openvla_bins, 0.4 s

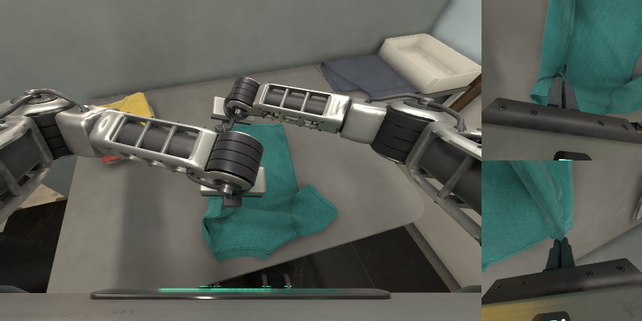R -44 -124 621, -26 5 97, -96 -12 -25, 3. L -21 71 448, -7 34 94, 100 3 6, 4. Base. Head 0 56. Camera 1278, 0 -56 -83

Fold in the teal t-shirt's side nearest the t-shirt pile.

139 133 136 126 121 136 1 147 141 146 134 127 129 2 128 128 128 128 128
